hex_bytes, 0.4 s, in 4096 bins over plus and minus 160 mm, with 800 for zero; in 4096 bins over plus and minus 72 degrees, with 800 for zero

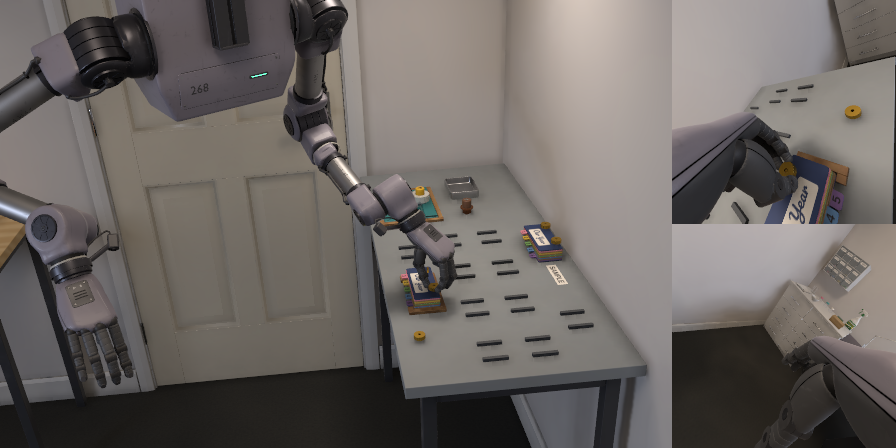R -420 681 949, 0 100 0, 53 0 -85, 96, tips 15 -12 123, 26 105 124, 5 106 125, -16 106 122, -40 102 103. L 151 859 1385, -1 100 1, -81 -1 58, 15, tips 15 -31 124, 22 -61 125, 5 -61 125, -12 -41 57, -27 -39 53. Base. Camera 1709, -4 45 89, 100 8 0

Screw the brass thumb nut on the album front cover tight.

8008008008008008000008008008008008008008008008008008008008008008007FC8068018077F8CE2FED7EA80680B8008008008008008007FF7F67F17FC7F17EA800800800
